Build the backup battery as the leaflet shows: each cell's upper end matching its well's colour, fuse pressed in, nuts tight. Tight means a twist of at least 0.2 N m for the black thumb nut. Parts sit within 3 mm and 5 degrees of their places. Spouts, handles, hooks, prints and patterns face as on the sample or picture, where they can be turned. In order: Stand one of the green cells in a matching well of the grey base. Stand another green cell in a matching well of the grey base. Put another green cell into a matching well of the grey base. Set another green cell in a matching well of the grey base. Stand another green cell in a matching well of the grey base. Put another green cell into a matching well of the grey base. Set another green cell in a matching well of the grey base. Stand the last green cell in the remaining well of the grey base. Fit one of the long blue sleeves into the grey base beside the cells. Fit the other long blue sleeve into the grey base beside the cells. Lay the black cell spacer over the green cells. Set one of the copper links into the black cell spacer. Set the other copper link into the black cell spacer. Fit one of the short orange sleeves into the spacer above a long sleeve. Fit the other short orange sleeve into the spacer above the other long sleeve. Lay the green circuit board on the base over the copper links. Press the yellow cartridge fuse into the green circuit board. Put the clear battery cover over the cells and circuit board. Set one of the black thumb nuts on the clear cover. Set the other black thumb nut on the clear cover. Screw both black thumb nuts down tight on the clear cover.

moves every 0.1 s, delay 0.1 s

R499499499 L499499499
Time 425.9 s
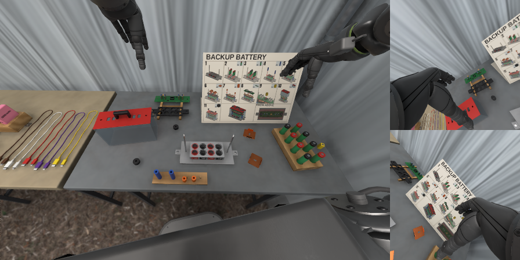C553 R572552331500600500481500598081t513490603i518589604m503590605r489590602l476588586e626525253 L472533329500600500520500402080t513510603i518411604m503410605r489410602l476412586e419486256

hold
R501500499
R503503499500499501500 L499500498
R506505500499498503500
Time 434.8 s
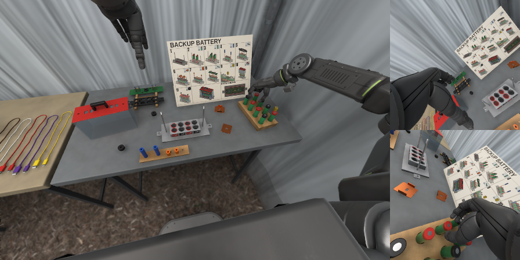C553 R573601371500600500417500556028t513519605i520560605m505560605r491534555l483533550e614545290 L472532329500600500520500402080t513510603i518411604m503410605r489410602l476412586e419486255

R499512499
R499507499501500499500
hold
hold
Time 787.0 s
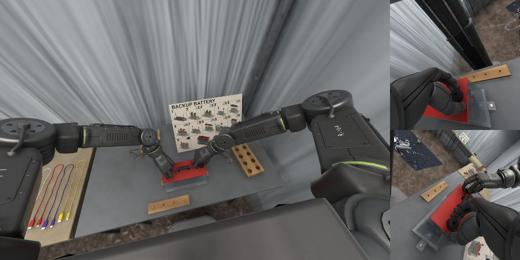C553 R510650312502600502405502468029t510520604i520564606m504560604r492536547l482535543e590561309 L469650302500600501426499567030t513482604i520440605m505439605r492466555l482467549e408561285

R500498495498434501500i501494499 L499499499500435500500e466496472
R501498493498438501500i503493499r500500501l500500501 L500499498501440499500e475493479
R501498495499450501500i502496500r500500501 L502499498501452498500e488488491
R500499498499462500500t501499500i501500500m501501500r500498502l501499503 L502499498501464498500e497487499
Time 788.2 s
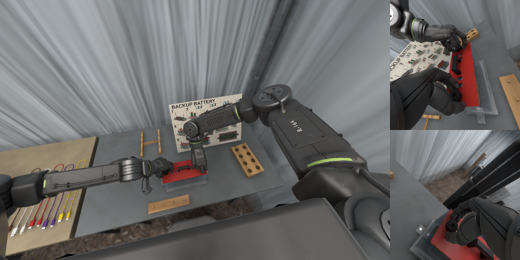C553 R510650311500600500530500405029t512519604i520560605m505560605r492534555l482533549e559563318 L469650301500600499429499429029t513482604i520440605m505439605r492466555l482467549e389577258

L501500500501495500500
R502500500500499500500
hold
hold
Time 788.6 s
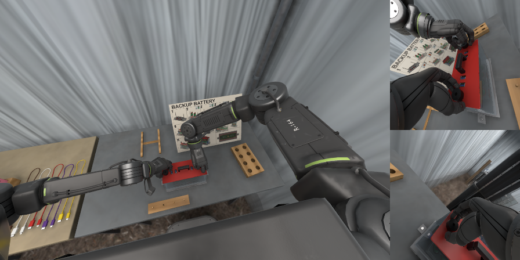C553 R510650311500600500536500407029t512519604i520560605m505560605r492534555l482533550e555561318 L468650302500600500435500424029t513482604i520440605m505439605r492466555l482467549e389581254

L500499499
Rt500503500i500497500m500496500 Lt500497500i500504500m500504500
Rt500504500i500496500m500495500 Lt500496500i500505500m500505500
Ri500496500m500495500 Lt500496500i500505500m500505500
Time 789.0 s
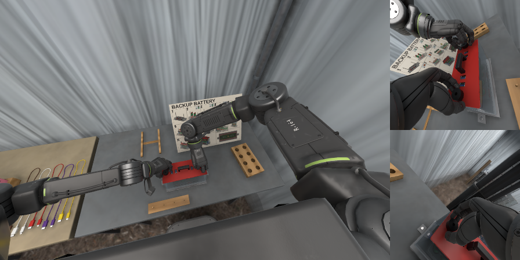C553 R510650311500600500536500407026t512520604i520559605m505558605r492534555l482533550e556562318 L468650302500600501435501424026t513480604i520442605m505441605r492466555l482467549e389581254

Rt500503500i500496500m500495500 Lt500496500i500505500m500505500
Rt500498500i500496500 Lt500496500i499500500m500501500
Rt501502500i499500500m500498499 Lt501491498i499505499m500505498
Rt502518495i499493498m500492496r500500498l500500499 Lt502477492i498513496m499512495r500500498l501500499
Rt504533486i498487495m499485492l500500498 Lt504465483i498520492m499518491l501500498
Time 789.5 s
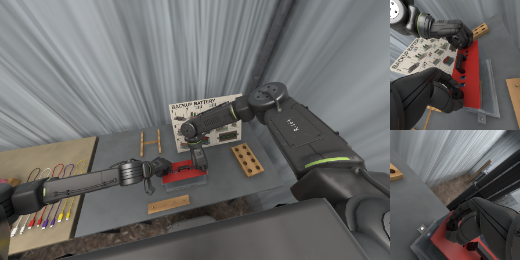C553 R510650311500600500536500407021t512521604i520555605m505554606r492534555l482533549e556562318 L468650302500600501435501424019t513476604i520444606m505444605r492466555l482467549e389581254

R500499499500505500500t505537481i498482493m499482490r500500497 L501500499500505500500t504464481i497520491m499519490r500500497
R500499498500519500500t503531485i498486494m500484492l501500498e512500499 L501500499500519500500t504464480i497521491m500520490l500500498
R500499498500534500500t502528488i497486495m501484493r500500498l501501498 L501500499500534501500i497520492r500500498l500500498
R500499498500544500500t503532485i497485495m500482492r500500498 L501499499500545500500r500500498
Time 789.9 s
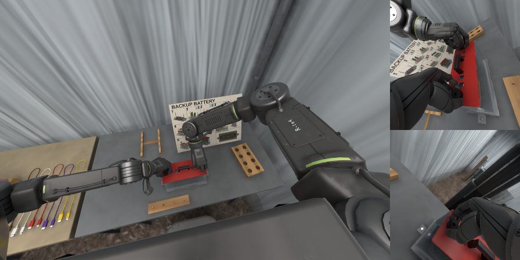C553 R510650311501600500525500403017t513524604i521553604m506554605r492534552l482533547e557562318 L469650301500600500427500432013t514474604i523447605m499449604r492467552l482467547e389580255

R501499499500547501500t504536481i497484493m498481490r500500498l500500498e537500495 L502499499500548500500t502466482m505514493r500500498l500499498
R501499499500545501500m497481490r500500498l500500498 L501499500500544500500t501470484i494517493m505514493r500500498e521451548
R501499499500542501500t503534483i497484494m500482491r500500498 L500498502501539501500t499473487i496512496m505514494r500500498l500499498e516480527
R501499498500541500500t503533484m502485493r500500498l500500498 L499498501501539501500t494479491i497508497m502512495r500499498
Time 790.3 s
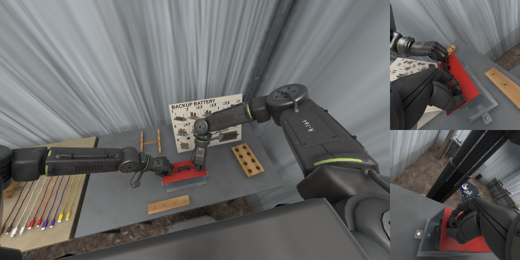C553 R510650311500600500474500404016t513525604i522553605m505553605r492534550l482534545e568562316 L468650301500600500403500478010t522471603i522449604m502447605r492467550l482466545e392563269

R501499498500543500500t504532484 L500498500500544500500t490484494m502511495l500499498
R500499498500547500500t506529487i495487495m500485493r499501499l500501499e531493491 L501499499499548499500t487490496i497508497m502508496r500499499
R501499498500549500500t508525490i495490496m498487494e532495489 L501499498499550499500t489492498i497508498m502506498r499499499
R501499499500550500500t509520493i496493497m498489495r500501499e533497487 L500498500500551499500t490494498
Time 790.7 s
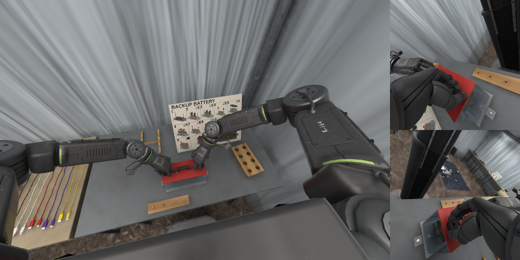C553 R510650311501600500430501428015t508525603i522552605m505554605r492534548l482534543e578561314 L468651301499600500404499526008t525468602i520447605m504447605r492466548l482465543e396566273

R500499499500550500500t508518494i497493497m500490496r500501499e529500487 L499498501500551500500t490489496i499509497m500509496
R500499499500548501500e525500488 L500498502500549500500t490489496i499509497r500499499
R499499496500544502500t505524490i497487495m501487494r500501499e528514482 L501498503500546501500t491489496i499509497m500511495e534497526
R499499496499542502500t506533484i496482493m500482492e533533472 L501498503500543501500
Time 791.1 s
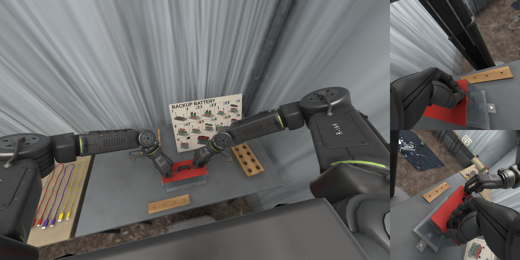C553 R510650312502600501403502477017t513525604i521554605m504553605r492535547l482535543e588560311 L468650301501600500433500574001t525463601i519451604m504448605r491465547l482465543e404569280

R499499496500543502500t506535482i496482493m500482491 L502498503500544501500t490494498i499507498m501509497e537488526
R500499498501547501500t509537481 L502498503501547501500t489499500i499505499m501507498e540484526
R500499499501550500500m502482491 L501498503501549501500t488504502i499503499m501504499e547477528
R501499500501551500500t511536482 L500498503501550501500t486507503i500502499m501503499e546479524
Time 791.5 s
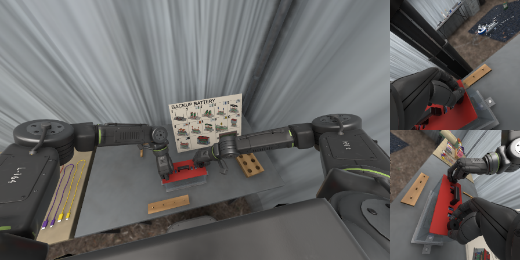C553 R510650311501600499403501526016t509525604i520552604m504553605r492536547l482535543e598572300 L468650301501600500478500598000t527459599i520451605m505449605r491464547l482465543e415566288

R501499500501551501500t510533484i498485494m501483492 L501498503501550501500t487510504i500501500m500502499
R501499500502549501500t510529487i498487495m502485493 L503498503501548501500t488513505i500500501m500501500r500500501l500501501
R501499500502535501500t509526489i498488496m502486494 L504499503500535501500t488514506i500499501r500501502l500501502e527494509
R501499499501520501500t509523491i497490496m501488495 Lt488514506i500501500m500502500r500501503l501501503e518497506
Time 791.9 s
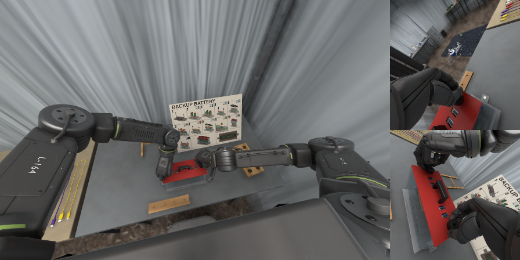C553 R510650311501600500432501574016t510525604i521553605m504554605r492536547l482535543e600586291 L468650301501600500533500594000t525456598i520450605m505449605r492464547l482465543e427561295

Rt508520493i497491497m500489496 Lr500501503l501501503
Rt509517494i497492497m500490496 Lr500500503
Lr500500502l500501502
Rt509520493i497490497m500488495 Lt488516506r500500502
